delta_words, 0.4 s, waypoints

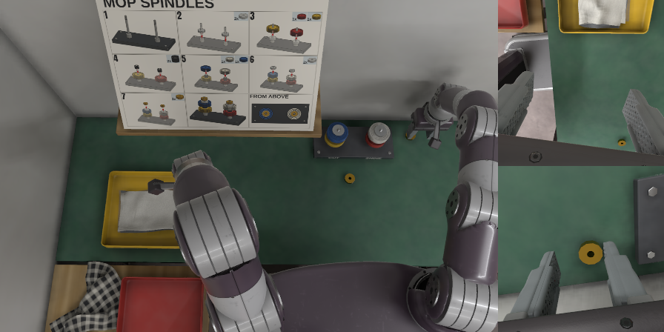R 496 1229 521, 0 100 -1, -100 0 1, 46. L -100 977 245, 0 100 -1, 19 1 98, 93. Base. Camera 1287, 0 95 32, 100 1 0

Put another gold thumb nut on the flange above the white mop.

R left 1 down 5 away 5 tipaway 0 L right 0 B500500500
